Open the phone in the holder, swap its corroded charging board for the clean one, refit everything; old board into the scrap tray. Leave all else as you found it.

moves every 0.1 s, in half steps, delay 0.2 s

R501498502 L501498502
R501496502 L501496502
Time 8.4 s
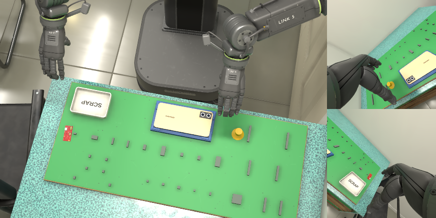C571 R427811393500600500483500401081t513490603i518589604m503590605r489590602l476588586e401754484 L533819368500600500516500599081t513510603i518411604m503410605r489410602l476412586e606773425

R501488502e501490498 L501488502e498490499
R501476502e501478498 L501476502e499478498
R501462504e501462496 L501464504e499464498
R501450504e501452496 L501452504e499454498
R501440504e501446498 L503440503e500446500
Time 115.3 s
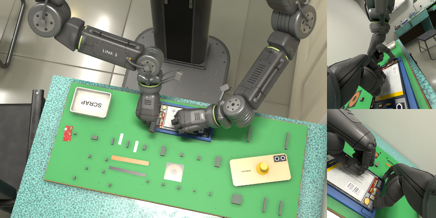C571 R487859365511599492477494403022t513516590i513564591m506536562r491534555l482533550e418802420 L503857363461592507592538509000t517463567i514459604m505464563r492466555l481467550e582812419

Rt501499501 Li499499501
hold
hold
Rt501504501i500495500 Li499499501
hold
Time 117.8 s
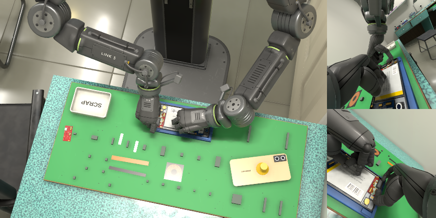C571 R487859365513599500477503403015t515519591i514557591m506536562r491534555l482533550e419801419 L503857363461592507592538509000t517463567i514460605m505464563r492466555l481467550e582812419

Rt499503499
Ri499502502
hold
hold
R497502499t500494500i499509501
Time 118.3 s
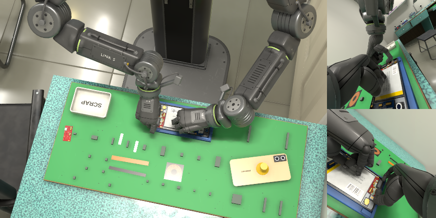C571 R487859365514599502477505403012t514522591i514557591m506536562r491534555l482533550e419801419 L503857363461592507592538509000t517463567i514460605m505464563r492466555l481467550e582812419

Ri498511501
R497500499i498511501
R497498499498500501500i499508501
R500498500490500502500
R503498501480500503500i500499500e500504504
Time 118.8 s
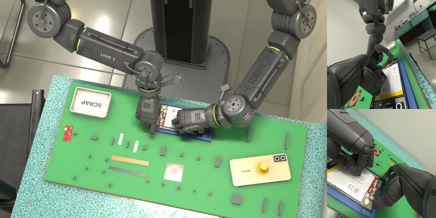C571 R487859365513599502477505403022t514516591i513565592m506536562r491534555l482533550e418801419 L503857363461592507592538509000t517463567i514460605m505464563r492466555l481467550e582812419

R503500501482498503500i501495499
R502502499488500502500
R499506498496500501500
R499508498
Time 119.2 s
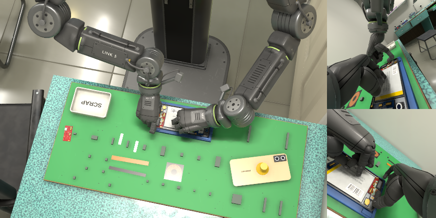C571 R487858365512599494477497403023t514516591i513567592m506536562r491534555l482533550e418801419 L503857363461592507592538509000t517463567i514460605m505464563r492466555l481467550e582813419

R499508498i500499500
R499508498
hold
R497506499
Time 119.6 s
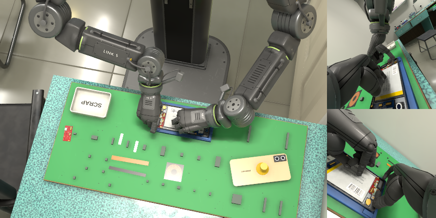C571 R488859364511599492477495403021t514516590i514563592m506536562r491534555l482533550e419802420 L503857363461592507592538509000t517463567i514460605m505464563r492466555l481467550e582813419

Rt500499501
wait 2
R497504499t499496501i500502500
R497502499
Rt499496502
R498502501t499496501
R498504501t499496501
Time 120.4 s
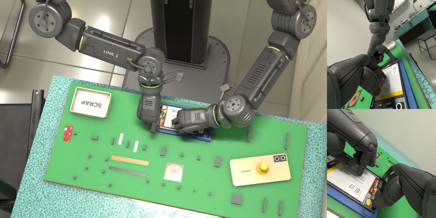C571 R488859364511599492477495403023t514515590i514565591m506536562r491534555l482533550e419802420 L503857363461592507592538509000t517463567i514460605m505464563r492466555l481467550e582813419

R498506501
R498506501
R498508501
Rt500498500 Li499498501
hold
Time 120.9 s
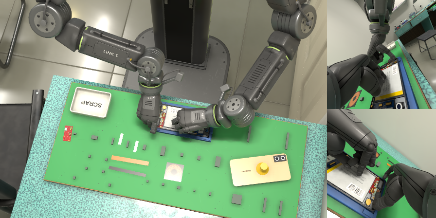C571 R488859364511599493477495403025t513514591i514565591m506536562r491534555l482533550e419802420 L503857363461592507592538509000t517463567i514460605m505464563r492466555l481467550e582813419

hold
Rt500503500i500495500
Li499499500
Rt500503500i500499500
Rt500503500i500500499
hold
Rt500503501
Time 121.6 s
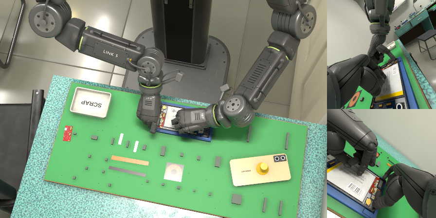C571 R488860364511599493477495403023t514516590i513565592m506536562r491534555l482533550e419802420 L503857363461592507592538509000t517463567i514460604m505464563r492466555l481467550e582813419

hold
Ri500499500
Ri500499500
hold
Rt500500501 Li499500500
Rt500501500i501496499l501500500
Rt500505499i501492498m500500498r500500498l501501498
Rt501510497i502488496m500500497
Ri502487496r500500497
Rt501511498m500500497l500500498
Rm500500497r500500498l500500498
Rr500500498
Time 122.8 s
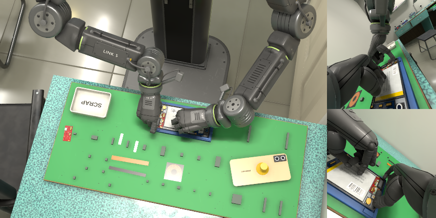C571 R488860365511599492477495403022t514517590i514565591m506537559r492534553l482534547e419802420 L503857363461592507592538509000t517463567i514460604m505464563r492466555l481467550e582813419

Rm500500497r500500498l500500498 Li499500500
Rr500500498 Li500501500
Rm500500498r500500498l500501498
Rm500501498r500501498 Li500502499
Rr500501498l500501498 Li500500499
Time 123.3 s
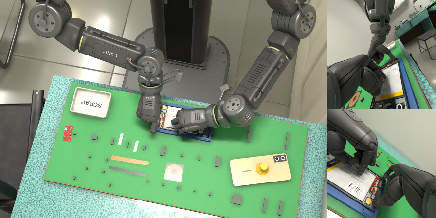C571 R488860365511599493477495403022t514517590i514565591m506537555r492534550l482534545e419802420 L503857363461592507592538509000t517463567i515460604m505464563r492466555l481467550e582813419

hold
Rr500501499 Li500499500
Rm500500499 Li499498501
Rr500501499 Li500503499
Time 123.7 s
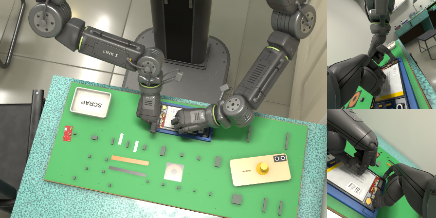C571 R487860365511599493477495403022t514517590i514565591m506538553r492534548l482535543e419802420 L503857363461592507592538509000t517463567i515460604m505464563r492466555l481467550e582813419

Rr500501499 Li499500500
Li500502499
Li501506498
Li500503499
Li501508497
Li501506497
Li501507497
Li501507497
hold
Li502508496
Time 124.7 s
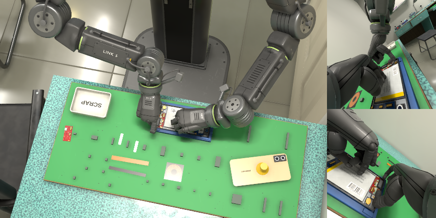C571 R487860365512599493477495403022t514517590i514565591m506538552r492536547l482535543e419802420 L503857363461592507592538509000t517463567i515461604m505464563r492466555l481467550e582813419

Li502509496
Li501510495
Li500509496
Li501511495
Li501509495
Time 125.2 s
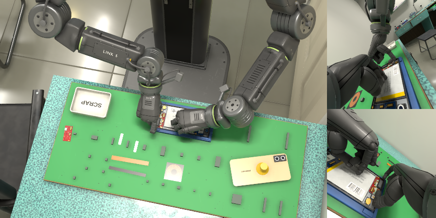C571 R487860364512599493477495403022t514516590i514565591m506538552r492536547l482535543e419802420 L503857363461592507592538509000t517463567i516464603m505464563r492466555l481467550e582813419

Li502508495
Li501505497
Li502507496
hold
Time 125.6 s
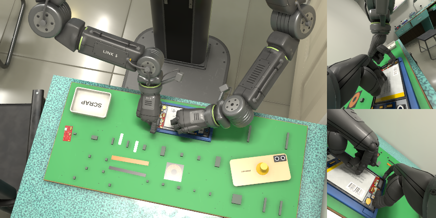C571 R487860364512599493477495403022t514516590i514565592m506538552r492536547l482535543e419802420 L503857363461592507592538509000t517463567i515465602m505464563r492466555l481467550e582813419

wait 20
Li501507497
hold
hold
hold
Li501507496
Li500503498
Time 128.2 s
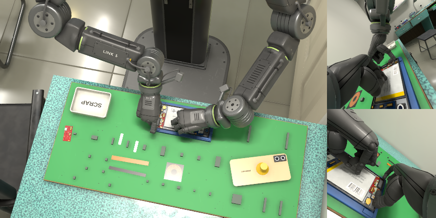C571 R487860364511599493477495403022t514516590i514565591m506538552r492536547l482535543e419802420 L503857363461592507592538509000t517464568i516465603m505464563r492466555l481467550e582813419

hold
hold
hold
hold
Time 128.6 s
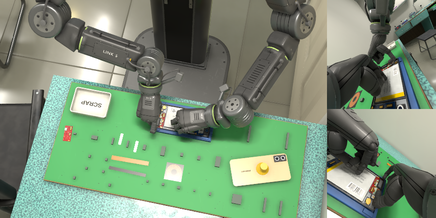C571 R487860364511599493477495403022t514516590i514565592m506538552r492536547l482535543e419802420 L503857363461592507592538509000t517463567i515465602m505464563r492466555l481467550e582813419

R500504500502500499500
R499504498504500499500
R499504498506500500500 Li501504498
R499502498508500499500t500512497
R499502498508500499500
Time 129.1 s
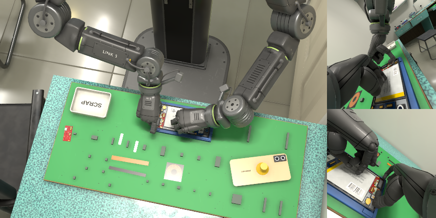C571 R487860364512599494478497403022t514516590i514565591m506538552r492536547l482535543e419802420 L503857363461592507592538509000t517463567i516465602m505464563r492466555l481467550e582813419

R499502498509500496500 Li500505498
R499502498507500497500
R500502500507500497500i501489497
R500502500506500500500
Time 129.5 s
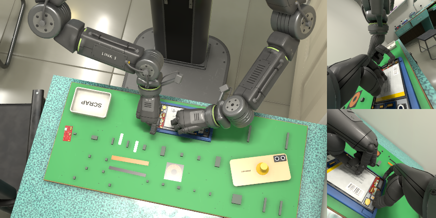C571 R487859364513599499478502403023t514516591i514565591m506538552r492536547l482535543e419801419 L503857363461592507592538509000t517463567i515465602m505464563r492466555l481467550e582813419

hold
R500502500 Li501503498
Rt501513495 Li500503498
hold
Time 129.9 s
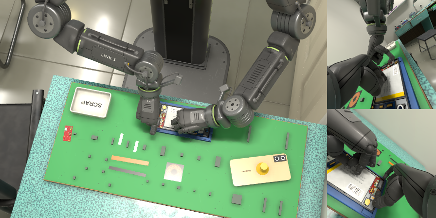C571 R488859364513599501478504403023t514516591i513565591m506538552r492536547l482535543e419801419 L503857363461592507592538509000t517463567i515466602m505464563r492466555l481467550e582813419

Li500502499
hold
R500502500504500499500
R499500498506500498500 Li500503499
R499500498507500497500
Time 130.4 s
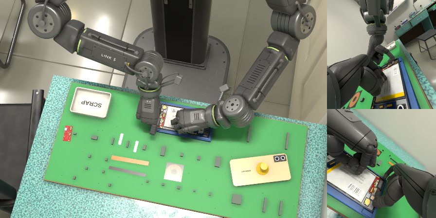C571 R488859364513599501478504403022t514516591i513565591m506538552r492536547l482535543e419801419 L503857363461592507592538509000t517463567i515465602m505464563r492466555l481467550e582813419

R499502498508502499500t501512496
R499502498508502499500 Li500502498
R499502498 Li499500499
R499502498502500499500 Li499501499
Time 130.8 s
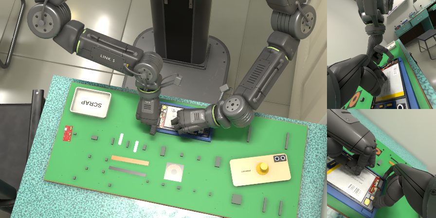C571 R488859365514599505477509403022t514517591i513565591m506538552r492536547l482535543e419800418 L503857363461592507592538509000t517463568i515465603m505464563r492466555l481467550e582812419

Li499500500
Li499499500
Li499501500
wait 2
Li500501499
